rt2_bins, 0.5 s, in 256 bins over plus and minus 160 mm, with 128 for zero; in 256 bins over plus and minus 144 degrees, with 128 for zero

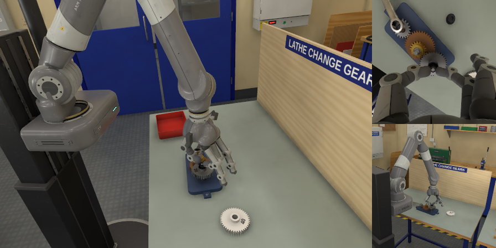R 474 -6 80, 1 0 -100, 87 -50 1, 9, tips 0 -19 158, 30 94 176, 0 14 160, -30 94 176. Base. Camera 544 -642 619, -15 85 -51, 99 12 -9

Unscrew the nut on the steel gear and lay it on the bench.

0 128 129 129 128 128 182 255 128 128 128 128 128 128 128 128 128 128 128 128 128 128 128
